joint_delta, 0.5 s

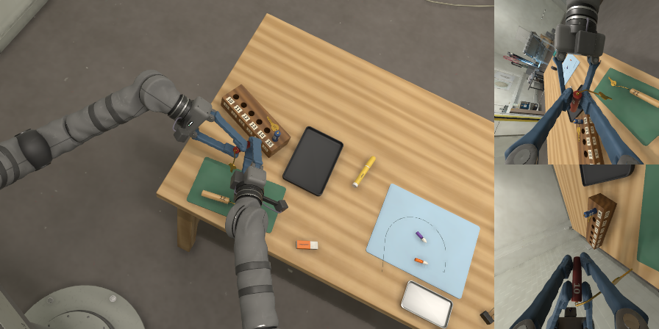R joints 68 34 -79 89 -149 27 133, 742 -22 195, 72 60 -35, -41 -5 -91, 16. L joints 48 14 -27 80 -129 77 -129, 699 -7 221, 37 -83 -43, -50 21 -84, 16. Camera 270 -279 1286, 36 19 -91, 72 -68 14

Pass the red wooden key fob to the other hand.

R500505500505502500499519 L500500500500500500500484
